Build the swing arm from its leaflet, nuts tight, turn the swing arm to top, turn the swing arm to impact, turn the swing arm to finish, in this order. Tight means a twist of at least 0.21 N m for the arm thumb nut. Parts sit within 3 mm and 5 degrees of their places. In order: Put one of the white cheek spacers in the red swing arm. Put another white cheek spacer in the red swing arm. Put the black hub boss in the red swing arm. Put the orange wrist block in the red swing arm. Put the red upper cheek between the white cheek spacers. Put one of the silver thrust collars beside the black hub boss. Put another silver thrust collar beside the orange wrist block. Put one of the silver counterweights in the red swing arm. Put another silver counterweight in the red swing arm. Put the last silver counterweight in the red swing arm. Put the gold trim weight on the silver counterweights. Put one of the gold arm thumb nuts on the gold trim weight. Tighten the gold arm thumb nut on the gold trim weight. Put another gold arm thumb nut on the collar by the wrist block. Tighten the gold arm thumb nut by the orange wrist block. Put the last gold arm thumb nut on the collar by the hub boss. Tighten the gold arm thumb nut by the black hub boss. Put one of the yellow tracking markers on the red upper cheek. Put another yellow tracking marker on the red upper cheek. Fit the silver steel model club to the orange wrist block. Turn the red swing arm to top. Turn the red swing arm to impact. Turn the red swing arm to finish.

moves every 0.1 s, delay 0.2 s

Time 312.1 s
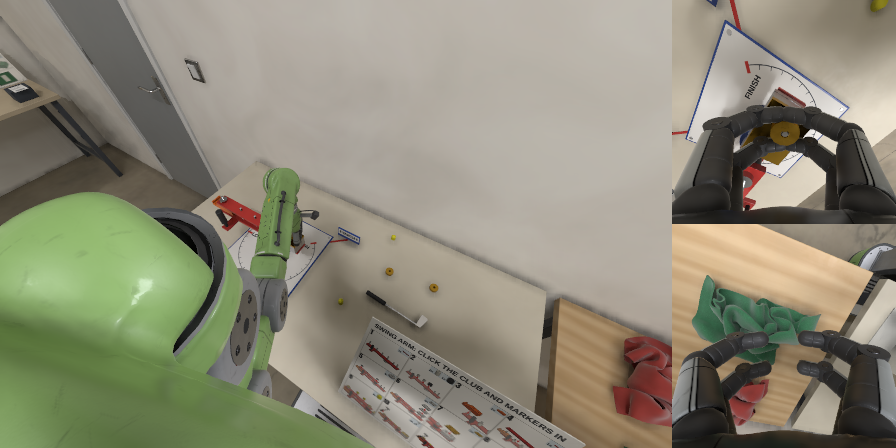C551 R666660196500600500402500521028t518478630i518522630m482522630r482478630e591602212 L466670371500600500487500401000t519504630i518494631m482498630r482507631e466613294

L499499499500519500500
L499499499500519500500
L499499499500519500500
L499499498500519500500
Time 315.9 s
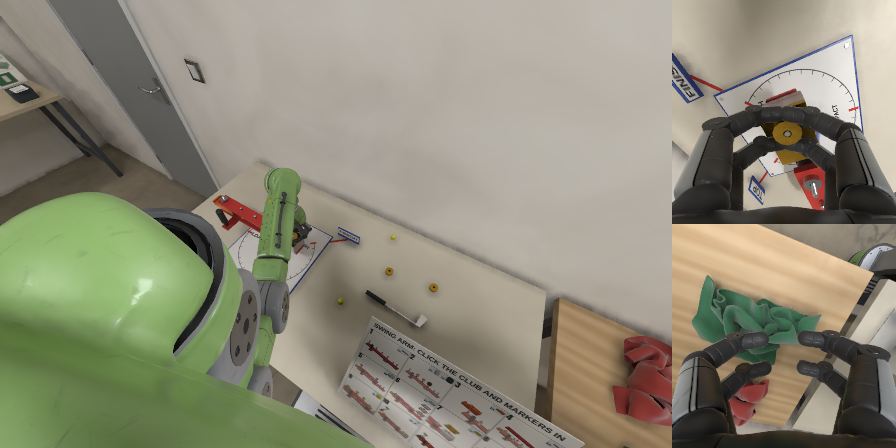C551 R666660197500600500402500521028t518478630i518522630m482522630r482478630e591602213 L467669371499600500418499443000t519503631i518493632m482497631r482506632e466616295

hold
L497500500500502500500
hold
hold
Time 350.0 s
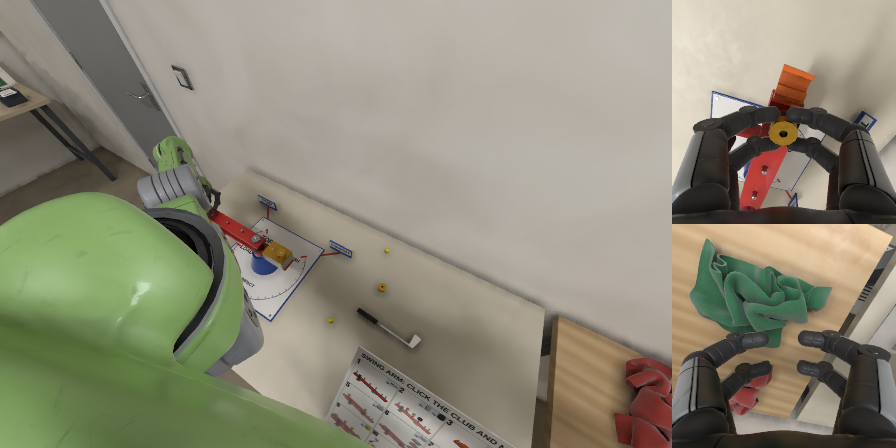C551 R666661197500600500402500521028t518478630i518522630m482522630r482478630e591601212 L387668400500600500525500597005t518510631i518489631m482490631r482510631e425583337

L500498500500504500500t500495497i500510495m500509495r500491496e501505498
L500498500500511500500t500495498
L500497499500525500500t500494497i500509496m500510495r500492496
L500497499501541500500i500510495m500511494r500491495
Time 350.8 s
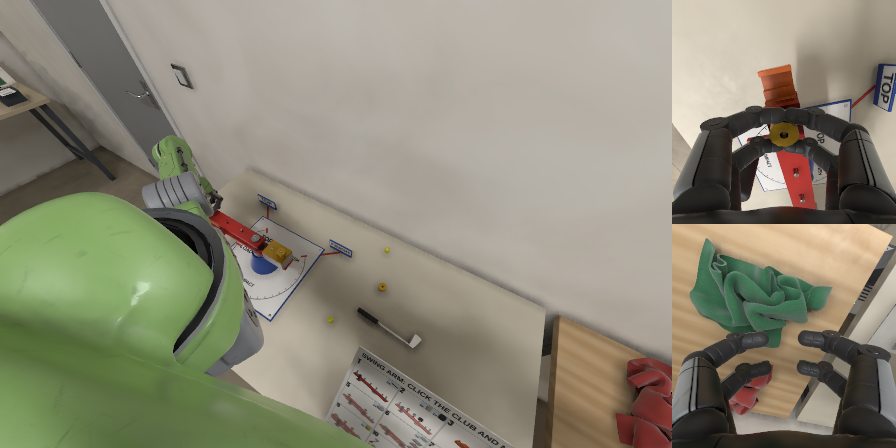C551 R666660197500600500402500521028t518478630i518522630m482522630r482478630e591600212 L387668400500600500577500563000t518507629i518494629m482494629r482506629e426586336

L500498499501557500500t500492496r500487493
L501498499501556500500t500492495m500513492
L501498499500556500500
L501498499500557500500
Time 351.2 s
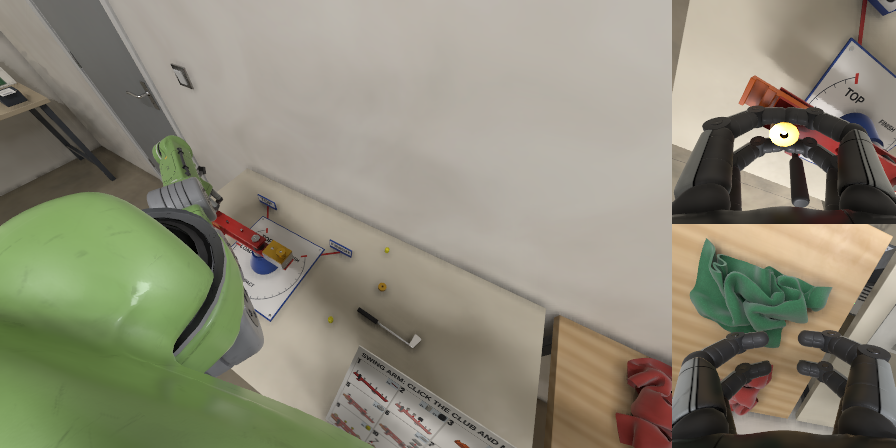C551 R666660197500600500402500521028t518478630i518522630m482522630r482478630e591600212 L387668400500600500599500488000t519506629i518496629m482495629r482505629e426589335

L500498499500557500500
L500498499500556500500t500492495i500513492m500514491r500487492
L500498499500557500500
L501498499500557500500
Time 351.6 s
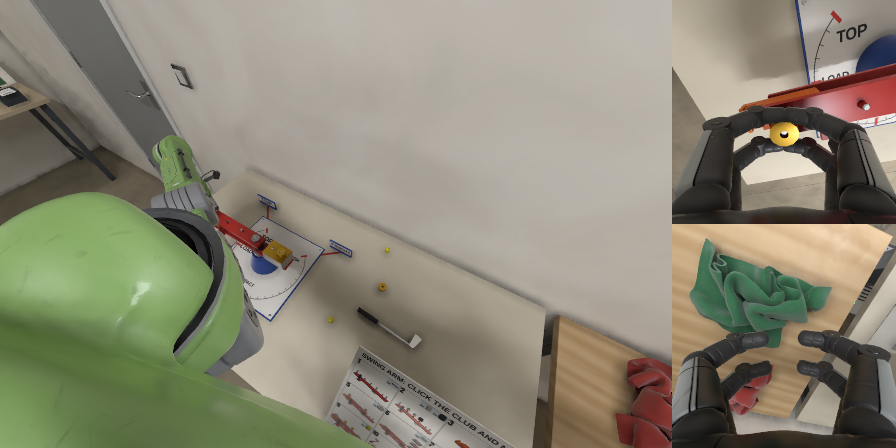C551 R666660197500600500402500521028t518478630i518522630m482522630r482478630e591600212 L387668400500600500552500415000t519506629i518496629m482495630r482505629e427593335

L501499499500556500500
L501499499500556500500
L500499499500557500500
L500499499500557500500
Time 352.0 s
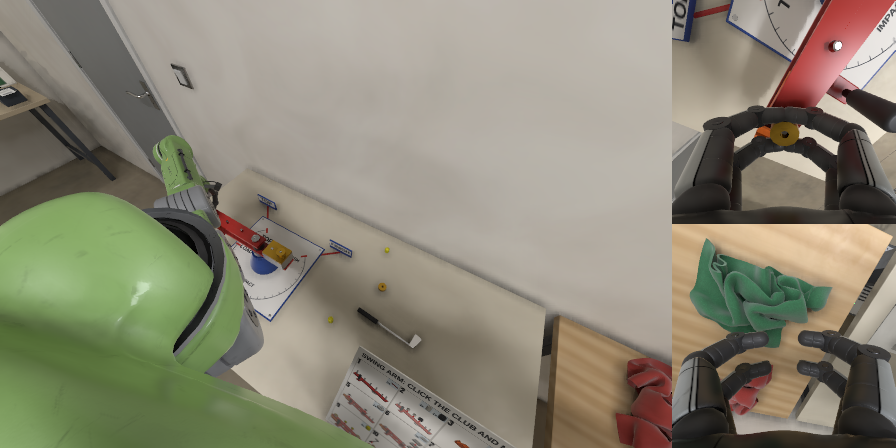C551 R666660197500600500402500521028t518478630i518522630m482522630r482478630e591600212 L387668400500600500475500403000t519505630i518496630m482495630r482505630e427595335

L500499499500557500500
L500499499500557500500
L500499499500556500500
L500499499500556500500
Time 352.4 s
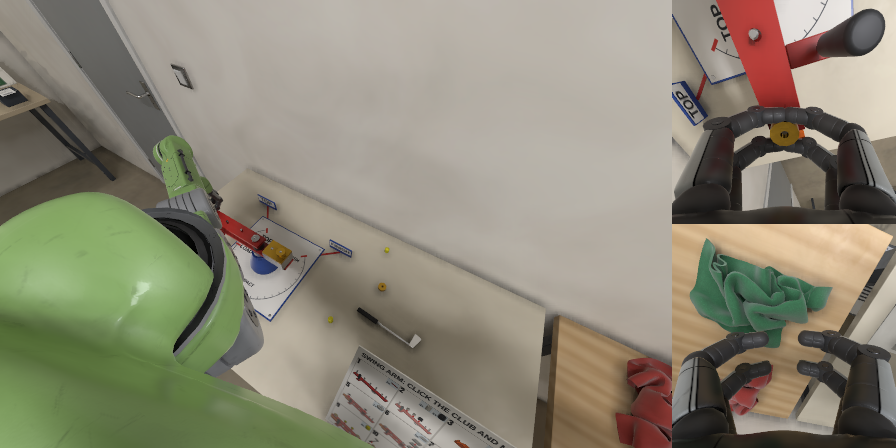C551 R666660197500600500402500521028t518478630i518522630m482522630r482478630e591600212 L387668400500600500412500452000t519505630i518496630m482495630r482505630e427596335

L500499499500557500500
L500499499500557500500
L500499499500549500500
L500499499500534500500
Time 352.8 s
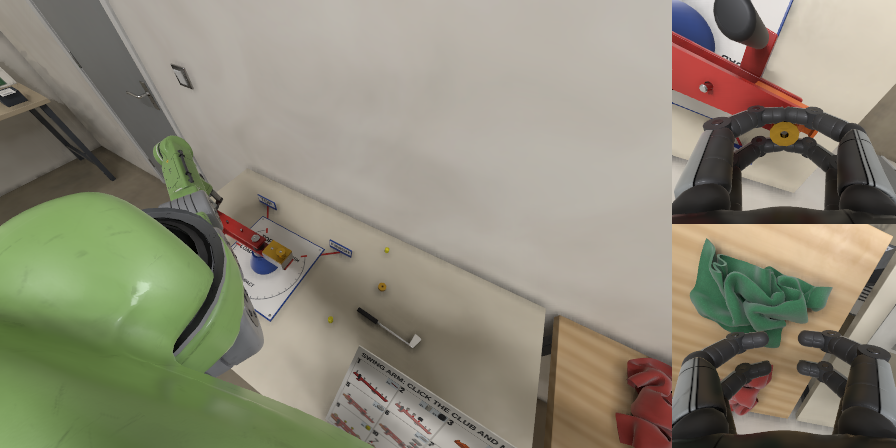C551 R666660197500600500402500521028t518478630i518522630m482522630r482478630e591600212 L387668400500600500405500530000t519505630i518496630m482495630r482505630e427598335

L500499499500523500500
L500499499500519500500
L500499499500519500500
L500499499500519500500
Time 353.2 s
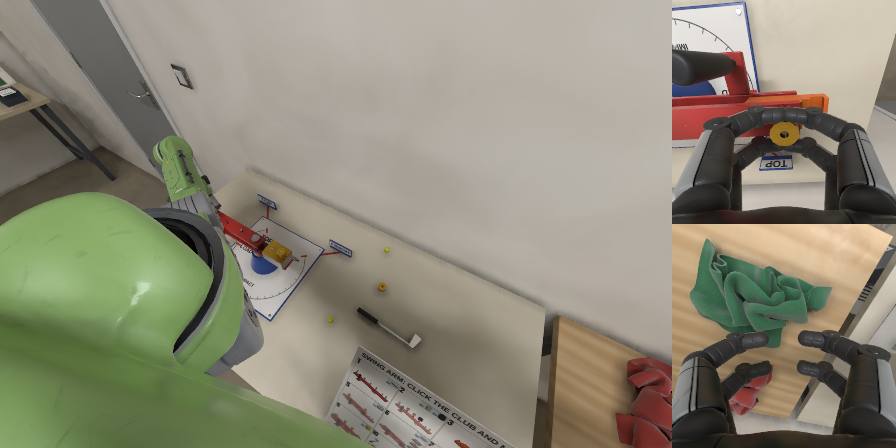C551 R666660197500600500402500521028t518478630i518522630m482522630r482478630e591600212 L387668400500600500422500562000t519505630i518496630m482495630r482505630e427598335

L500499499500518500500
L500499499500518500500
L500499499500519500500
L500499500500519500500
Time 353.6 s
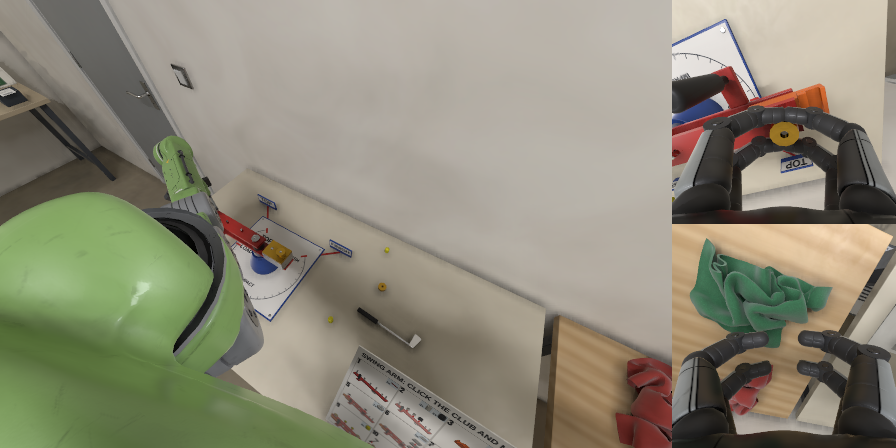C551 R666660197500600500402500521028t518478630i518522630m482522630r482478630e591600212 L387668400500600500444500583000t519505630i518496630m482495630r482505630e427599334

L500499500500519500500
L500498499500518500500
L500499499501514500500
L500499500500507500500
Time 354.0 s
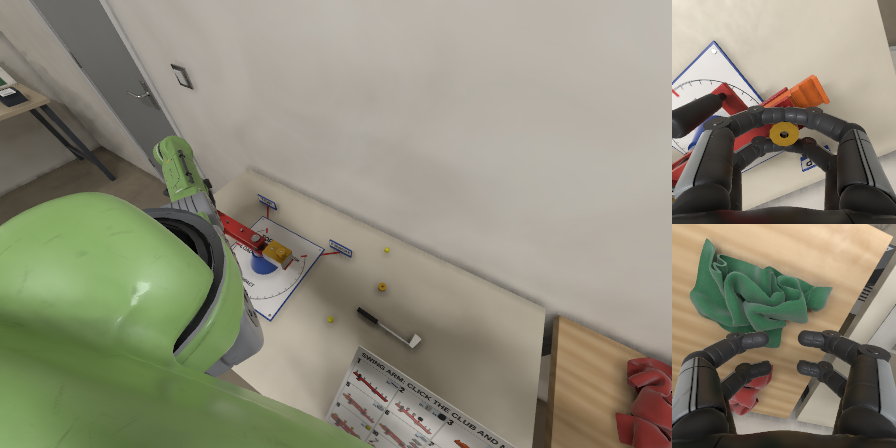C551 R666660197500600500402500521028t518478630i518522630m482522630r482478630e591600213 L387668400500600500468500595000t519505630i518496630m482495630r482505630e427599335

L500498499500502500500
hold
hold
Lt499493496i500511493m500512493r500488493
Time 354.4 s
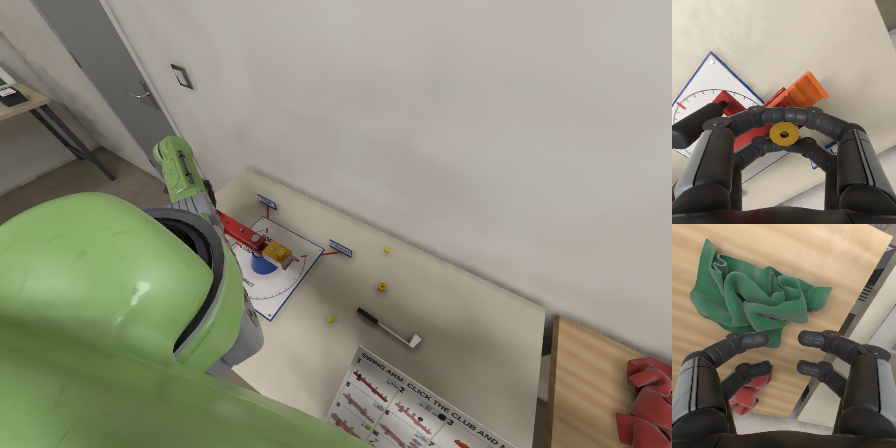C551 R666660197500600500402500521028t518478630i518522630m482522630r482478630e591600212 L387668400500600500474500597000t519505630i518496630m482495630r482505630e427599335

Lt500495496i500510494m500510494r500490494
Lt500501498i500502497m500502497r500498497
Lt500507501i500493500m500493500r500507500
L500499500t500509502i500490501m500490501r500510501
Lt500509502i500489502m500489501r500510502
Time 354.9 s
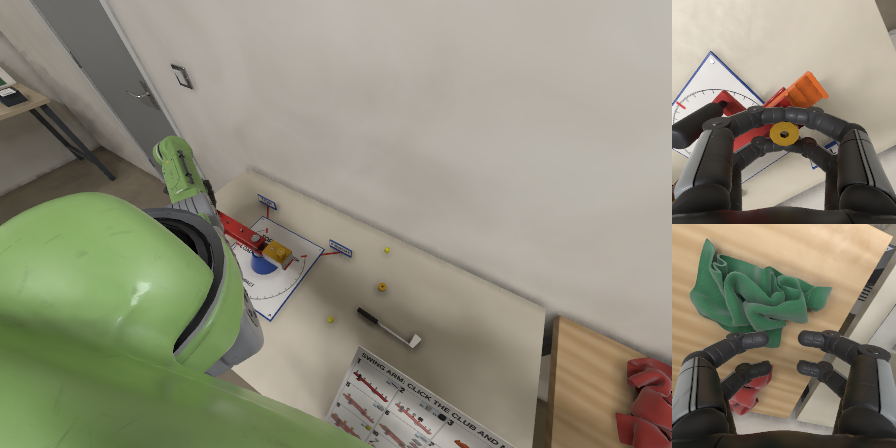C551 R666660197500600500402500521028t518478630i518522630m482522630r482478630e591600212 L387668400500600500474500597000t519508629i518494629m482494630r482507629e427599334

Lt500505500i500491501m500492500r500508501
Lt500501499m500496500r500502500
Li500499500m500500501
L500499498500496500500i500502500m500502500
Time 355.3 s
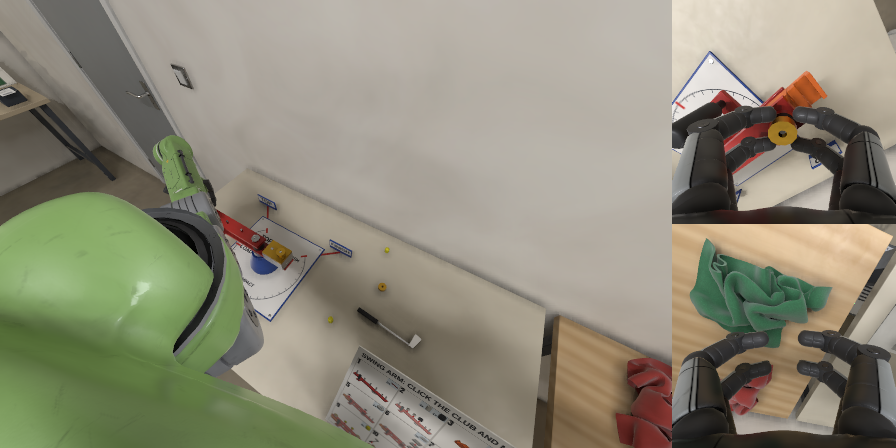C551 R666660196500600500402500521028t518478630i518522630m482522630r482478630e591600212 L387668400500600500474500597017t519516631i518483631m482483630r482517631e427599335

L500499498500489500500r500499500
L500499499500475500500i500502500
L500499499500459500500
L500499499500448500500
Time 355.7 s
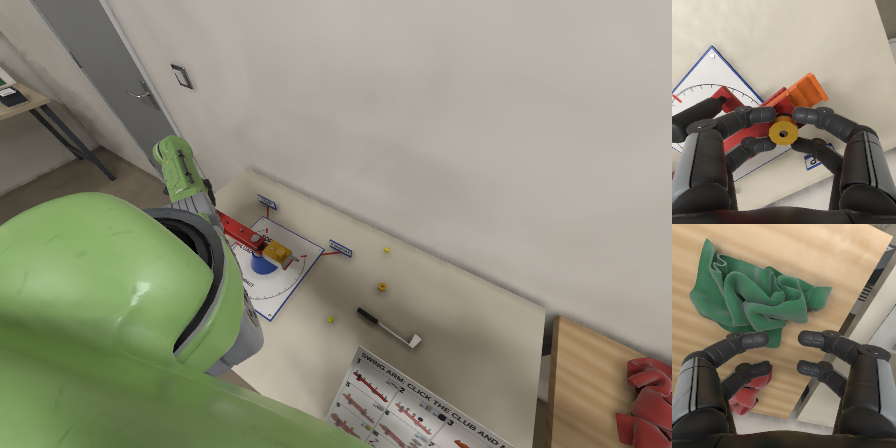C551 R666660196500600500402500521028t518478630i518522630m482522630r482478630e591600212 L387668400500600500458500591015t519515630i518484631m482485631r482515630e427598334

L500499498500445500500
L500499498500444500500
L500499499500444500500
L500499499500444500500
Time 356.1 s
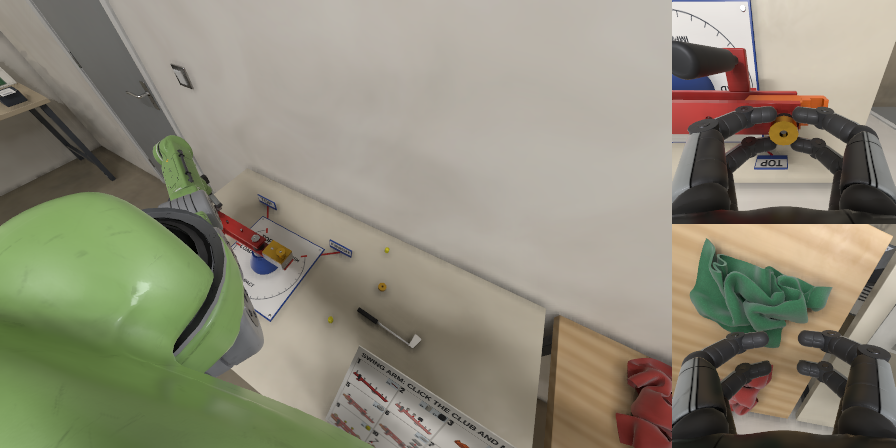C551 R666660196500600500402500521028t518478630i518522630m482522630r482478630e591600212 L386667400500600500411500546015t519515630i518485631m482485631r482515630e427597335

L500499499500444500500
L500499499500444500500
L500499499500444500500
L501499499500444500500
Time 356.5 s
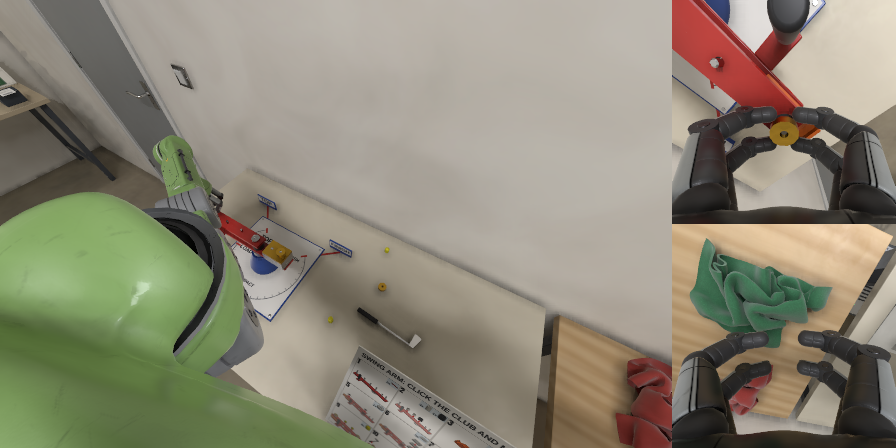C551 R666660197500600500402500521028t518478630i518522630m482522630r482478630e591600212 L386668400500600500409500459014t519515630i518485631m482485631r482515630e426594335

L501499499500444500500
L500499499500444500500
L500499498500444500500
L499498498500444500500
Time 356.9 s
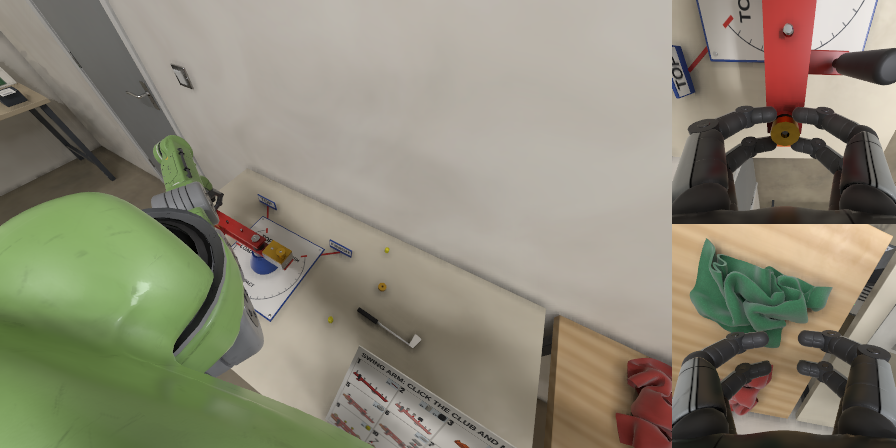C551 R666660197500600500402500521028t518478630i518522630m482522630r482478630e591600212 L387668400500600500456500410014t519515630i518485631m482485631r482515630e426592335

L500499499500444500500
L500499499500444500500
L500499499500444500500
L500499499500444500500
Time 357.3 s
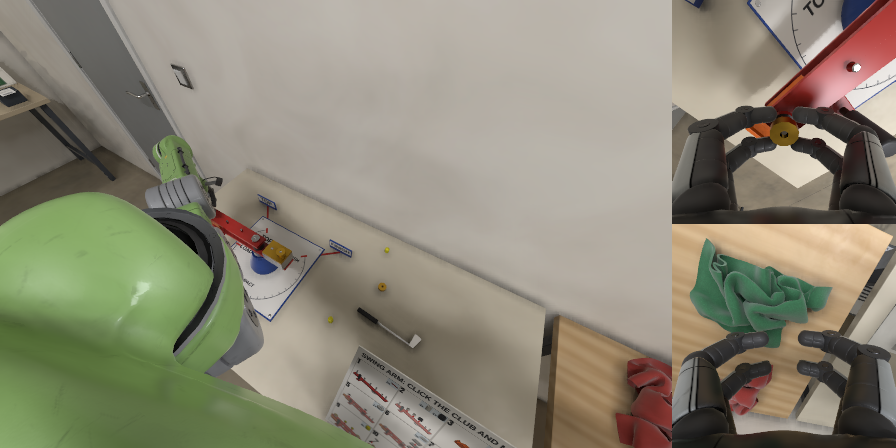C551 R666660197500600500402500521028t518478630i518522630m482522630r482478630e591600212 L387668400500600499543499410014t519515630i518485631m482485631r482515630e426587336

L500499499500444500500
L500499499500444501500
L500499499500444501500
L501499498500445500500
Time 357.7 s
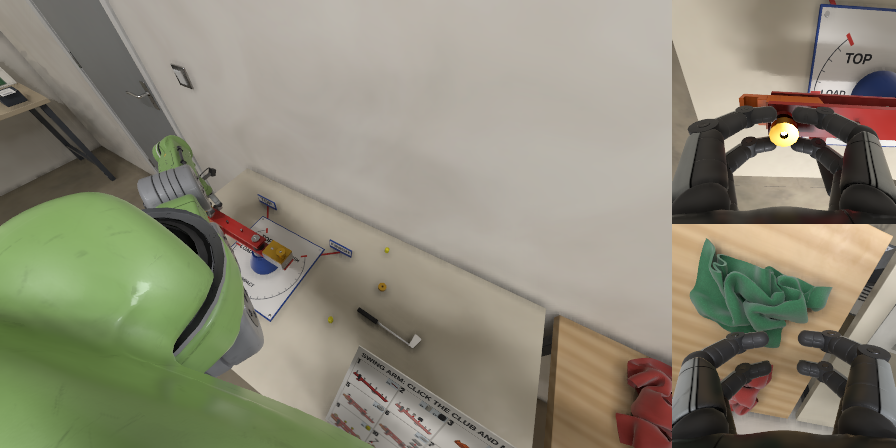C551 R666660196500600500402500521028t518478630i518522630m482522630r482478630e591600212 L386668400500600500595500468014t519515630i518485631m482485631r482515630e425582337

L500499499500444500500
L500499499500444500500
L500499499500444500500
L500499498500444500500
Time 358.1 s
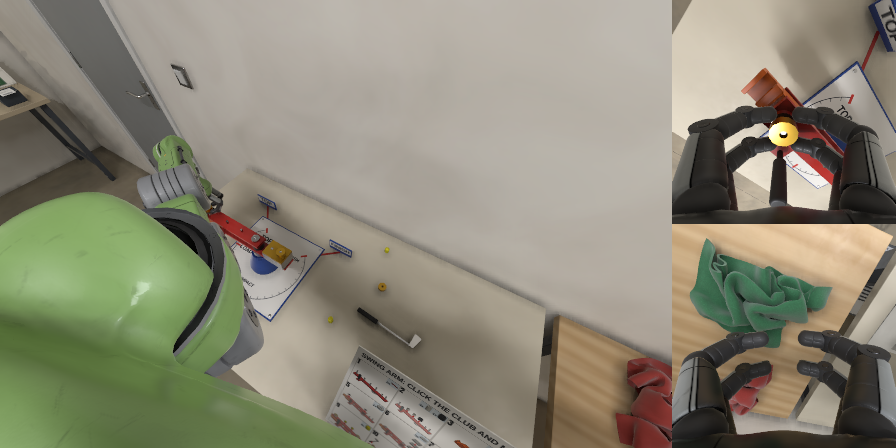C551 R666660197500600500402500521028t518478630i518522630m482522630r482478630e591600212 L387668400500600499593500536014t519515630i518485631m482485631r482515630e425582337

L500499499500444500500
L500499499500456500500
L500499499500477500500
hold
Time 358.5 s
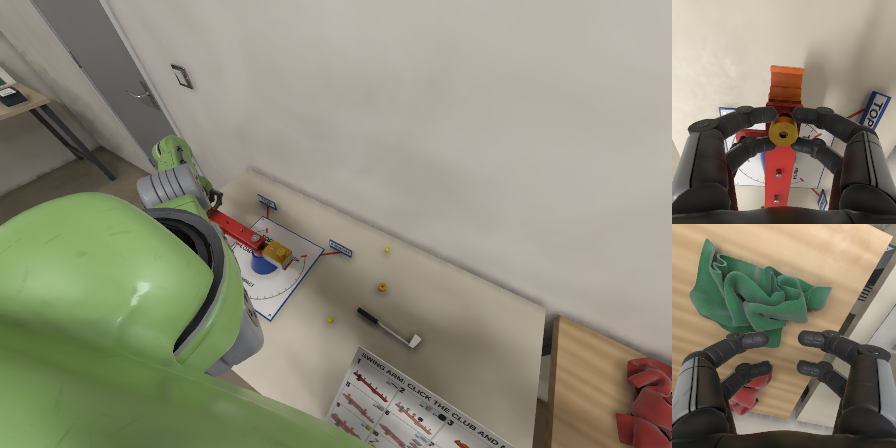C551 R666660196500600500402500521028t518478630i518522630m482522630r482478630e591600212 L387668400501600500535500594014t519515630i518485631m482485631r482515630e425582337

hold
Le506530493
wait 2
Lt500496500i500505500m500505500r500495500
hold
Lt500496500i500505500m500505500r500495500
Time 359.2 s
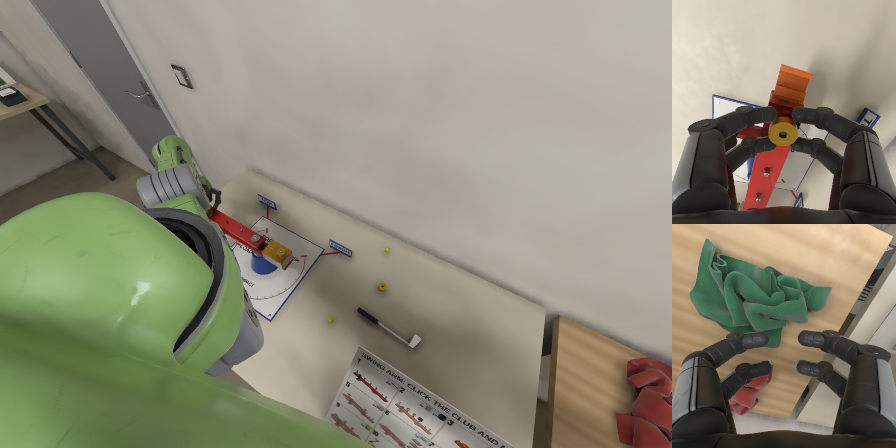C551 R666660196500600500402500521028t518478630i518522630m482522630r482478630e591600212 L387668400501600500530500596014t519515630i518485631m482485631r482515631e425582337

Lt500496500i500500499m500505500r500495500
Lm500500499r500500499
Lt500496500i500499499m500499499r500501499
Lt500500499i500504498m500504498r500496498
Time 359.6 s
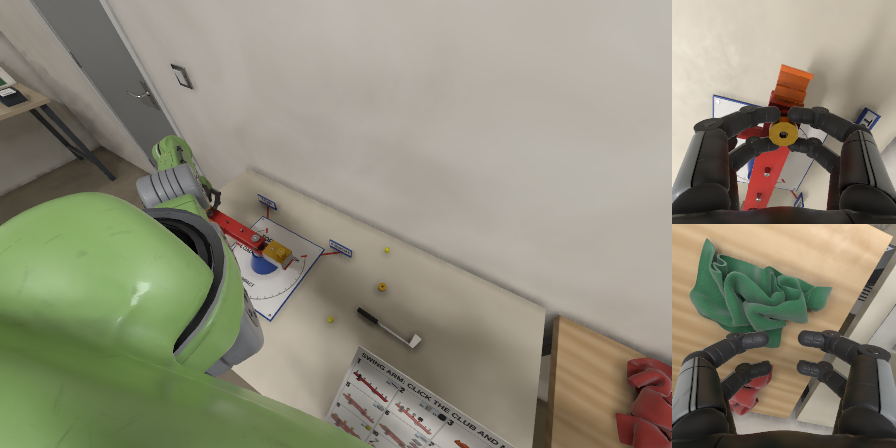C551 R666660197500600500402500521028t518478630i518522630m482522630r482478630e591600212 L387668400501600500530500595006t519510630i518488631m482490631r482511631e425582337

Lt500498498i500509496m500510496r500490496
Lt500496496i500512494m500513494r500488494
Li500510495m500510495r500490495
L500498500500504501500t499495497i500509495m500509495
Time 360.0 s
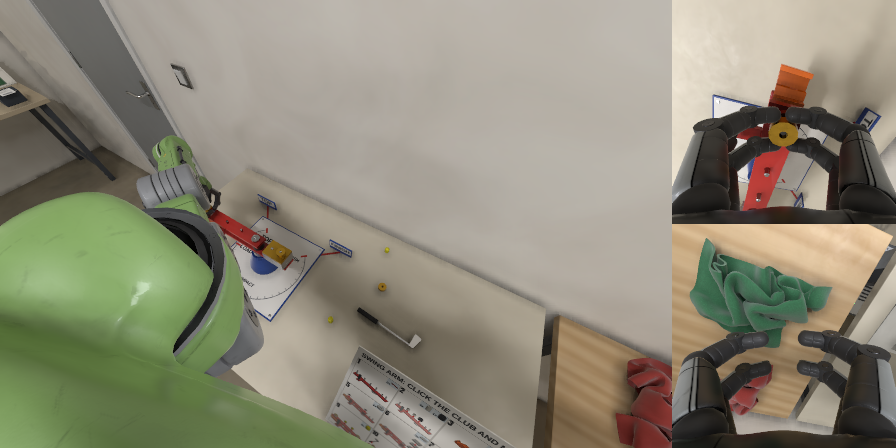C551 R666660197500600500402500521028t518478630i518522630m482522630r482478630e591600212 L387668400501600500530500595002t519508629i518491629m482493630r482507629e425582337

L500497500500512501500t499496498i500505498m500507496r500494497
L500497500501525500500t500496497i500506497m500508495r500493496
L500498499501541499500t500495498i500507497m500509496r500491496
L500498499501552500500t500495497i500509495m500511494r500490495
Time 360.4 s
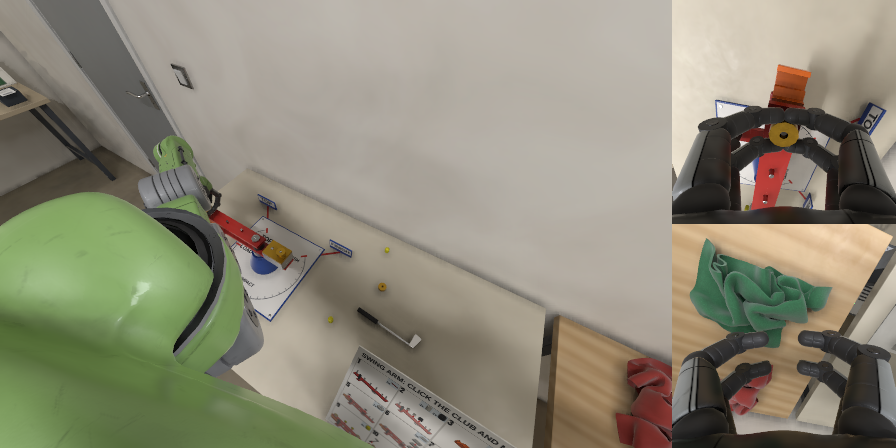C551 R666660196500600500402500521028t518478630i518522630m482522630r482478630e591600212 L387668400500600500546500589000t518507629i518493629m482493629r482506629e425583337

L500498499500556500500t500494496i500511494m500512493r500488493
L500498499500556500500t500492495i500512493m500514491r500487492
L500498499500556500500
L500498500501556500500m500513492
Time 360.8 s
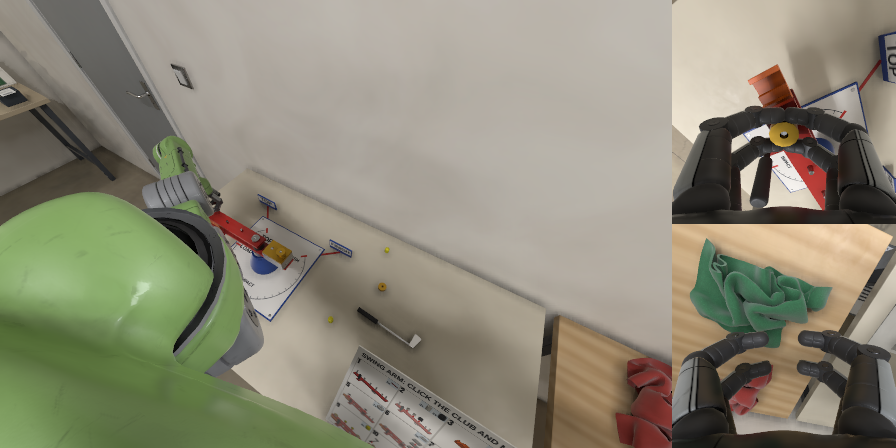C551 R666660197500600500402500521028t518478630i518522630m482522630r482478630e591600212 L387668400501600500595500533000t519506629i518494628m482495629r482505629e426587336

L500498499501556500500r500487493
L500498499500556500500
L500498499500556500500
L501498499500556500500
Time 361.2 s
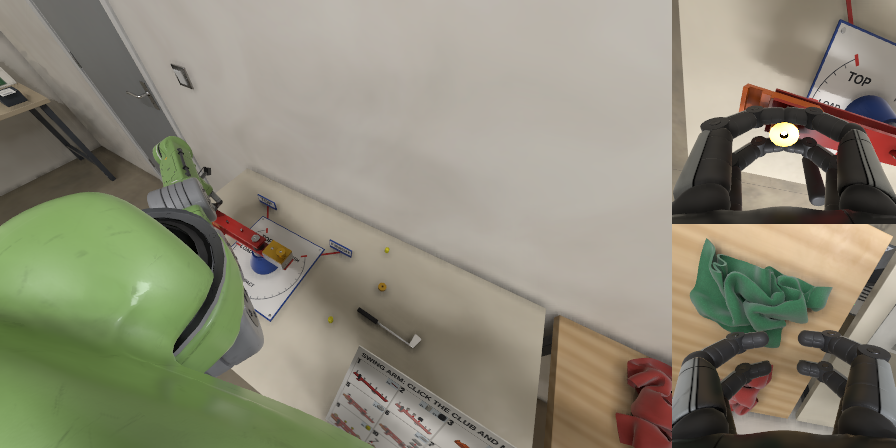C551 R666660197500600500402500521028t518478630i518522630m482522630r482478630e591600212 L387668400500600500593500464000t519505629i518494629m482495630r482505629e426590336

L500498499501556499500
L500498499500556499500
L500498499500556500500
L501498499500556500500
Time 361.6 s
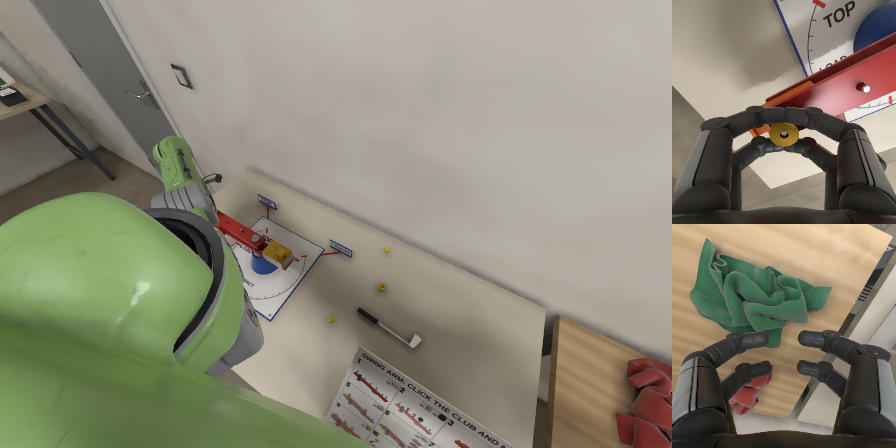C551 R666660196500600500402500521028t518478630i518522630m482522630r482478630e591600212 L387668400501600500540500408000t519505629i518495629m482495630r482505630e426592335

L501498499501556500500
L500498499500556499500
L500498499500556500500
L500498499500556500500
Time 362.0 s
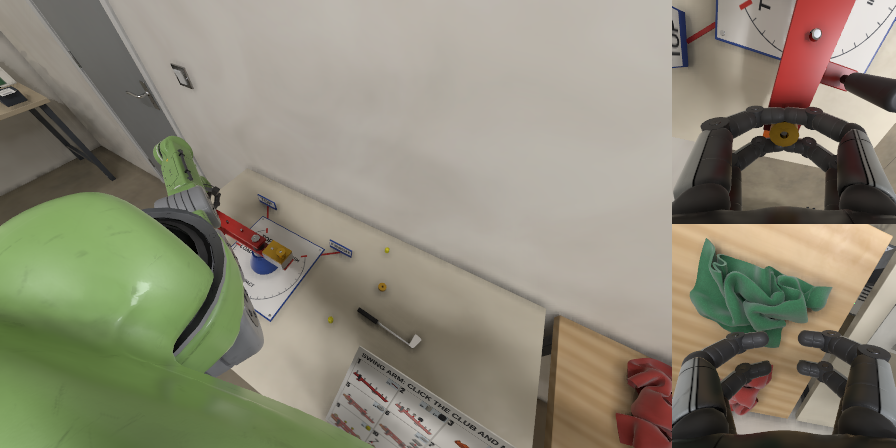C551 R666660196500600500402500521028t518478630i518522630m482522630r482478630e591600212 L387668400500600500462500407000t519505629i518495629m482495630r482505630e427595335

L500498499500556500500
L500498499500548500500
L500498499500534500500
L500498499500523500500
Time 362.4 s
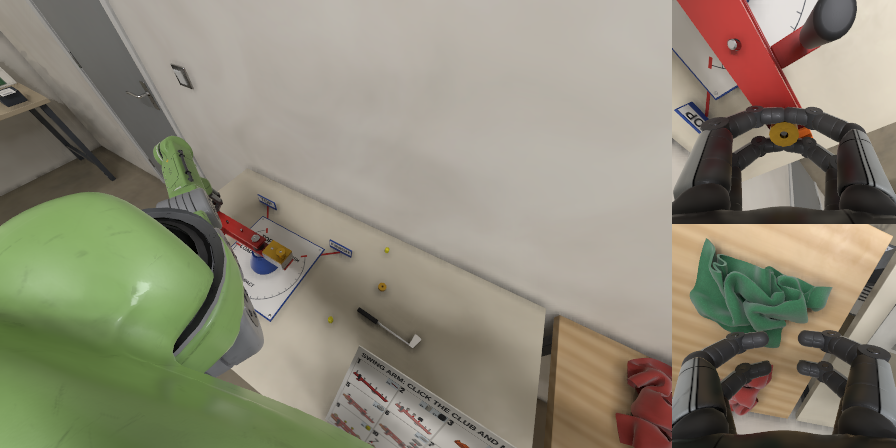C551 R666660197500600500402500521028t518478630i518522630m482522630r482478630e591600212 L387668400500600500408500461000t519505629i518494629m482495630r482505630e427596335

L500498499500519500500
L500498499500519500500
L500498499500519500500
L500498499500518500500
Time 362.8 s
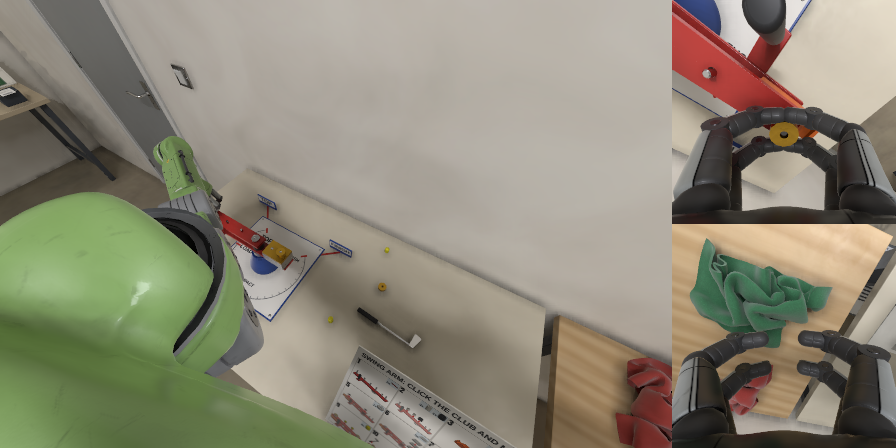C551 R666660197500600500402500521028t518478630i518522630m482522630r482478630e591600212 L387668400500600500400500495000t519505629i518494629m482495630r482505630e427597335

L500498499500518500500
L500498499500518500500
L500498499500519500500
L500498499500519500500
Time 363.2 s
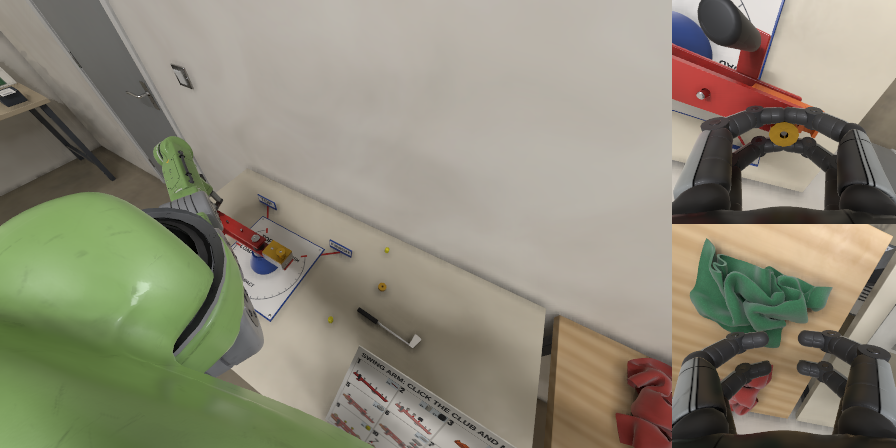C551 R666660197500600500402500521028t518478630i518522630m482522630r482478630e591600212 L387668400500600500402500521000t519505629i518494629m482495630r482505630e427598334

L500498499500518500500
L500498499500526500500t500494496i500511494m500513492
L500498499500540500500t500493495i500512493m500514491r500486491
L500498499500551500500
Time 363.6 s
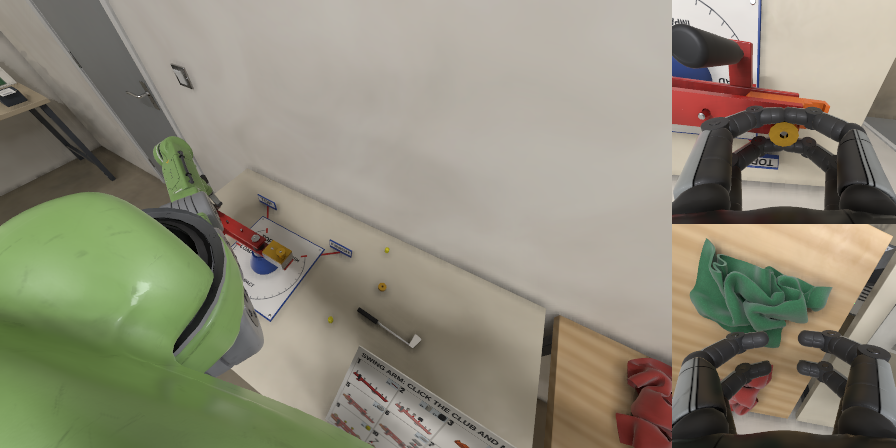C551 R666660197500600500402500521028t518478630i518522630m482522630r482478630e591600212 L387668400500600500415500552000t519505629i518494629m482495630r482505630e427598334

L500499499500555500500
L500499499500545500500
L500498499500524500500
hold
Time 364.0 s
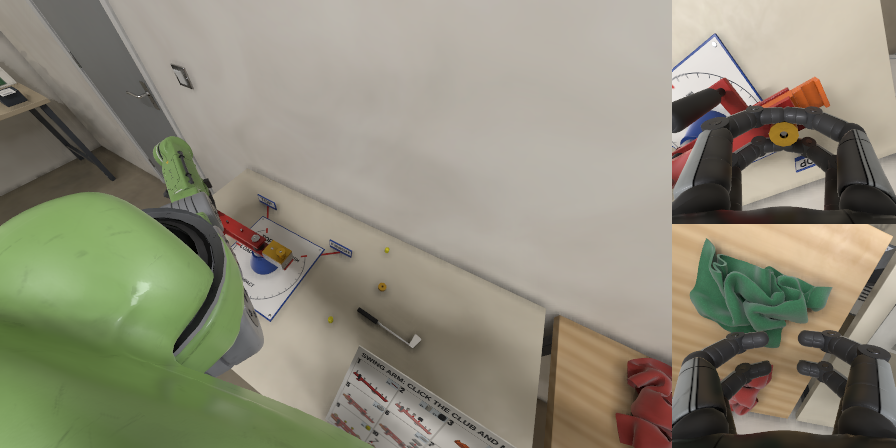C551 R666660197500600500402500521028t518478630i518522630m482522630r482478630e591600212 L387668400500600500463500593000t519505629i518494629m482495630r482505630e427599334

Lt499495497i500508495m500510494r500490494
Li500509495m500511494r500489494
Lt500496498i500508496m500509495r500491495
Lt500501499i500501498m500502497r500499498
Lt500508501i500493501m500493500r500507500
L500499499t500510501i500491501m500490500r500510500
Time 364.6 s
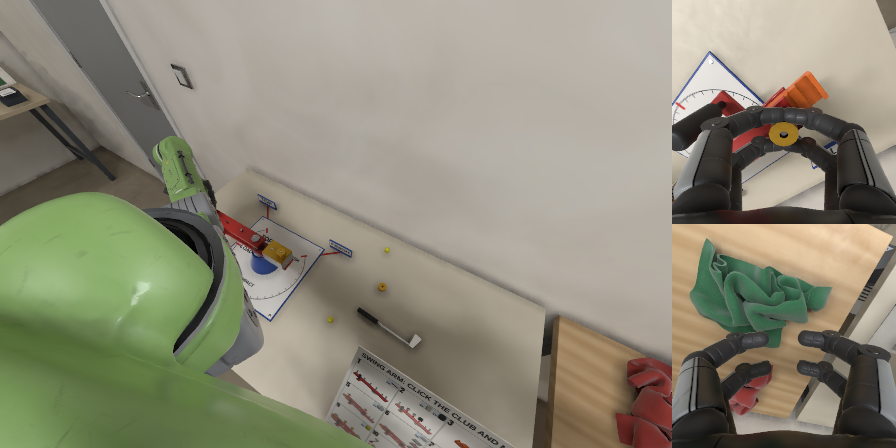C551 R666660197500600500402500521028t518478630i518522630m482522630r482478630e591600212 L387668400501600500475500597000t519505630i518494629m482495630r482505630e427599334

Lt500509501i500491501m500490500r500510501
Li500493501m500492500r500508501
Lt500501500m500496501r500503501
Li500499500m500500501r500499500
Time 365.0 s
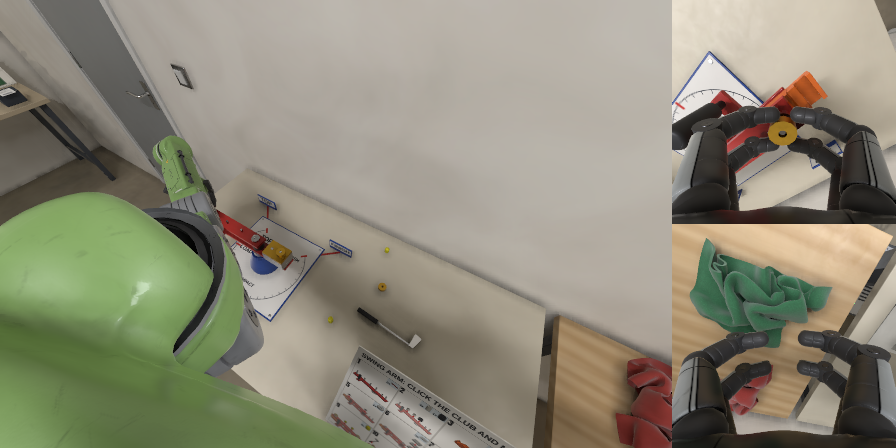C551 R666660196500600500402500521028t518478630i518522630m482522630r482478630e591600212 L387668400500600500475500597012t519515631i518487630m482487630r482513630e427598334

L500499499500496500500t500499500i500501500m500502500
L500499499500488500500i500502500r500499500
L500499499500475500500
L500500498500459500500
